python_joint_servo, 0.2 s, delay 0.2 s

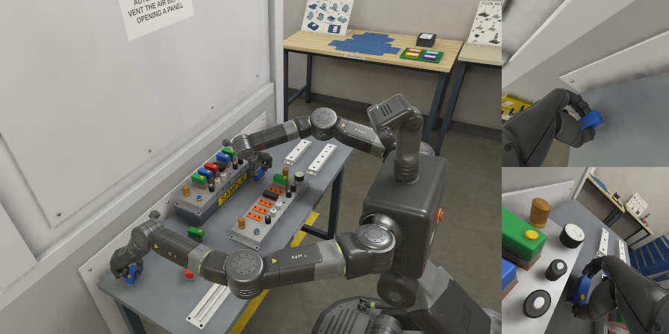R joints 108 1 -115 50 89 -106 137, 606 -118 43, 0 0 -100, -6 -100 0, 60, tips 15 9 124, 24 85 125, 6 84 126, -10 40 66, -21 39 60. L joints 94 46 -82 44 67 -60 30, 693 509 42, 0 0 -100, -89 -46 0, 27, tips 15 -26 125, 24 -68 126, 6 -68 125, -10 -40 67, -21 -39 60. Torso joints 212. Base. Camera -56 893 970, 46 -66 -60, -84 -53 -6
right.servo_j([1.884, 0.019, -2.002, 0.880, 1.562, -1.858, 2.393])
right.gripper.move(0.060)
right.move_thumb(0.015, 0.009, 0.124)
right.move_index(0.024, 0.085, 0.125)
right.move_middle(0.006, 0.084, 0.126)
right.move_ring(-0.010, 0.040, 0.066)
right.move_little(-0.021, 0.039, 0.060)
left.servo_j([1.644, 0.796, -1.428, 0.768, 1.166, -1.039, 0.521])
left.gripper.move(0.027)
left.move_thumb(0.015, -0.026, 0.125)
left.move_index(0.024, -0.068, 0.126)
left.move_middle(0.006, -0.068, 0.125)
left.move_ring(-0.010, -0.040, 0.067)
left.move_little(-0.021, -0.039, 0.060)
torso.move(0.212)
base.move(0.000, 0.000, 0.000)

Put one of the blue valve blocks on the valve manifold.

right.servo_j([1.875, 0.017, -1.996, 0.876, 1.553, -1.856, 2.394])
right.gripper.move(0.036)
right.move_thumb(0.017, 0.037, 0.119)
right.move_index(0.023, 0.069, 0.124)
right.move_middle(0.006, 0.069, 0.122)
right.move_ring(-0.010, 0.040, 0.064)
right.move_little(-0.021, 0.039, 0.058)
left.servo_j([1.637, 0.798, -1.429, 0.772, 1.165, -1.033, 0.525])
left.gripper.move(0.003)
left.move_thumb(0.020, -0.069, 0.105)
left.move_index(0.021, -0.045, 0.118)
left.move_middle(0.005, -0.048, 0.117)
left.move_ring(-0.010, -0.040, 0.064)
left.move_little(-0.020, -0.039, 0.057)
